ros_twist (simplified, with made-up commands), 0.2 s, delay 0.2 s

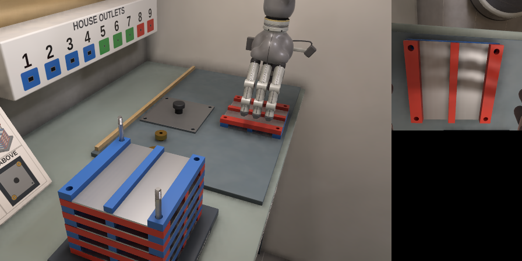R 576 -256 83, -2 4 -100, -24 97 5, 152, tips 0 -101 171, 30 99 173, 0 99 173, -30 99 173. Base. Camera 270 530 462, 47 -72 -51, -82 -57 4

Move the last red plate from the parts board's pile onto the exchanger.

twist: {linear: {x: 0.001, y: -0.002, z: -0.006}, angular: {x: 0.00, y: 0.00, z: 0.00}}
gripper: {position: 0.152}
thumb: {thumb_x: 0.000, thumb_y: 0.000, thumb_z: 0.000}
index: {index_x: 0.000, index_y: 0.000, index_z: 0.000}
middle: {middle_x: 0.000, middle_y: 0.000, middle_z: 0.000}
ring: {ring_x: 0.000, ring_y: 0.000, ring_z: 0.000}
cmd_vel: {linear: {x: 0.000, y: 0.000}, angular: {z: 0.00}}
